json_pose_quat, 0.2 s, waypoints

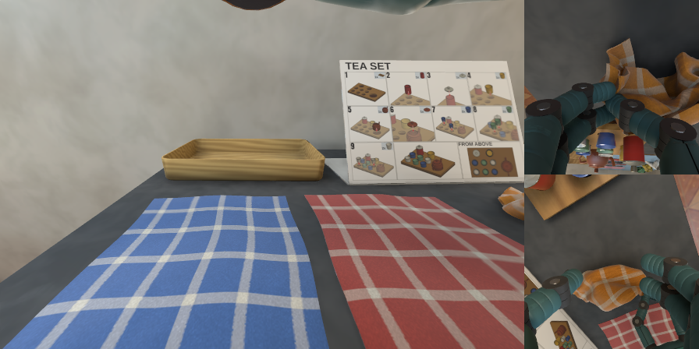R 321 -570 1015, 0 0 -100, -91 41 0, 50, tips 0 -34 145, 12 33 147, -12 33 147. L 311 -422 875, -1 -54 -84, 100 1 -2, 0, tips 0 3 144, 12 -5 145, -12 -2 145. Base. Head 0 23. Camera 192 0 974, 92 0 -39, 0 -100 0
{"right": {"position": [0.321, -0.570, 1.015], "rotation": [0.002, -0.542, 0.840, 0.000], "gripper": 0.050, "thumb": [0.000, -0.034, 0.145], "index": [0.012, 0.033, 0.147], "middle": [-0.012, 0.033, 0.147]}, "left": {"position": [0.311, -0.422, 0.875], "rotation": [0.196, 0.673, 0.683, -0.205], "gripper": 0.000, "thumb": [0.000, 0.003, 0.144], "index": [0.012, -0.005, 0.145], "middle": [-0.012, -0.002, 0.145]}, "base": [0.000, 0.000, 0.000], "head": [0.000, 0.399]}

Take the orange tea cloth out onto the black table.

{"right": {"gripper": 0.051}, "left": {"position": [0.300, -0.422, 0.864], "rotation": [0.188, 0.674, 0.685, -0.204], "thumb": [0.000, -0.021, 0.129], "index": [0.012, 0.013, 0.135], "middle": [-0.012, 0.017, 0.134]}, "head": [0.000, 0.400]}
